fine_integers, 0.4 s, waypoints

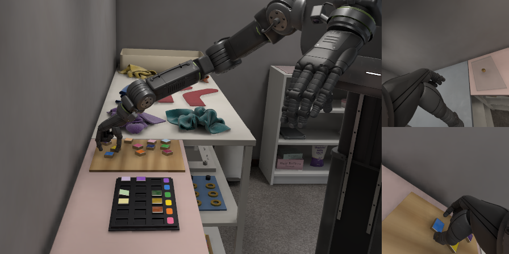R 368 -609 36, 0 0 -100, 69 -73 0, 24, tips 13 14 105, 13 64 106, 6 37 62, -8 33 55, -18 33 50. L 465 122 360, 0 0 -100, -100 0 0, 81, tips 13 10 103, 18 -89 104, 3 -90 105, -11 -90 102, -24 -88 86. Base. Camera 967 425 519, -64 -70 -32, -75 66 5
36780,-60931,3639,29160,11615,26,2410,1293,1384,10453,1284,6430,10586,553,3678,6181,-793,3337,5498,-1826,3275,4977,46464,12150,36017,22227,-22194,-47,8060,1263,1033,10330,1774,-8905,10425,333,-8955,10524,-1054,-9009,10211,-2365,-8789,8573,0,0,0

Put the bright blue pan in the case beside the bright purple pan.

36749,-60917,2346,29063,11878,16,1524,1293,1884,10453,1284,5730,10586,554,3677,6118,-796,3342,5440,-1802,3299,4906,46466,12141,36017,22224,-22191,-50,8060,1263,1033,10330,1774,-8905,10425,333,-8955,10524,-1054,-9009,10211,-2365,-8789,8573,-14,5,1
